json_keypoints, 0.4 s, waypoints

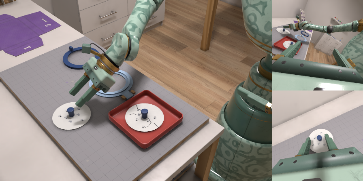R 639 -391 89, 74 -29 -60, -37 -93 -1, 48. L 429 39 262, -19 -98 -7, -93 16 33, 110. Camera 1001 158 671, -57 -49 -66, -65 76 -1
{"right": {"points": [549.2, -356.5, 161.3, 651.3, -359.5, 89.6, 625.9, -422.9, 88.7]}, "left": {"points": [451.8, 156.7, 270.3, 368.1, 49.8, 283.5, 488.9, 28.9, 240.2]}}

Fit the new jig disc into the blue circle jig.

{"right": {"points": [554.2, -362.8, 154.3, 656.4, -366.6, 82.8, 630.7, -429.9, 81.9]}, "left": {"points": [451.8, 156.9, 270.4, 368.0, 50.0, 283.6, 488.8, 29.0, 240.4]}}
